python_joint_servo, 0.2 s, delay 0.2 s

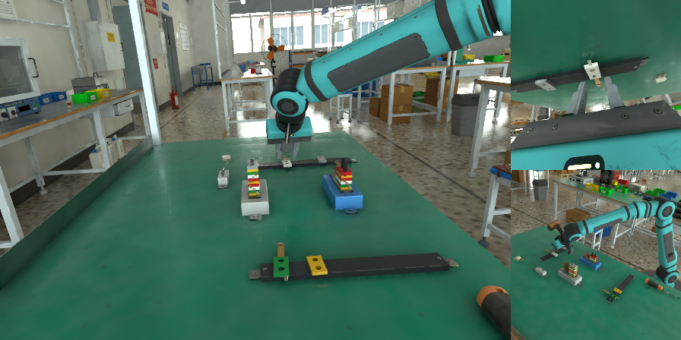R joints 27 22 89 -37 49 70, 801 -496 44, 13 -58 -80, 97 22 0, 32. Base. Camera 714 396 314, 18 -93 -33, -98 -17 -6
arm.servo_j([0.476, 0.389, 1.550, -0.647, 0.860, 1.215])
arm.gripper.move(0.032)
base.move(0.000, 0.000, 0.000)

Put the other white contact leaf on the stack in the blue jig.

arm.servo_j([0.476, 0.397, 1.574, -0.660, 0.831, 1.232])
